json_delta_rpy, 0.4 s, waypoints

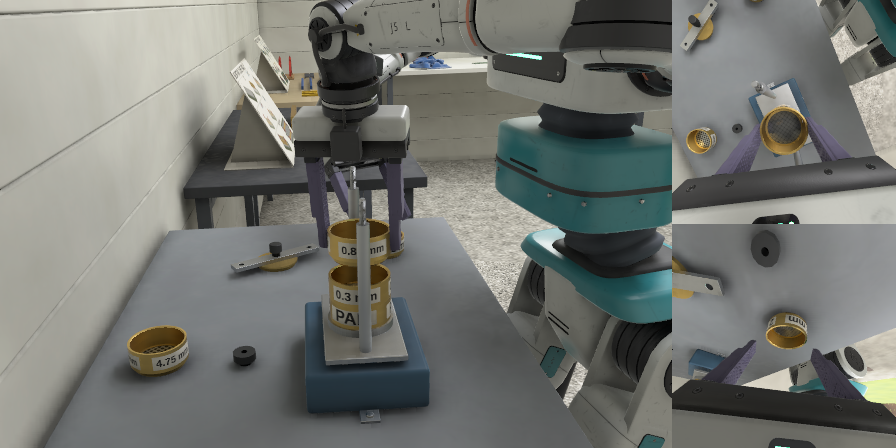R 279 -271 71, -21 61 -77, -94 -34 -1, 102. L 424 116 190, -8 -15 -98, -90 43 1, 79. Base. Camera 611 837 473, -20 -92 -34, -97 23 -4

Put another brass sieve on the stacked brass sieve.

{"right": {"position": {"x": 0.0, "y": 0.3, "z": 0.1}}, "left": {"position": {"x": 1.0, "y": -0.5, "z": -15.3}, "rotation": {"roll": -0.1, "pitch": -0.4, "yaw": -0.1}, "grip": 0.54}, "base": {"forward": -0.1, "left": 0.0, "turn_left": 0.0}}
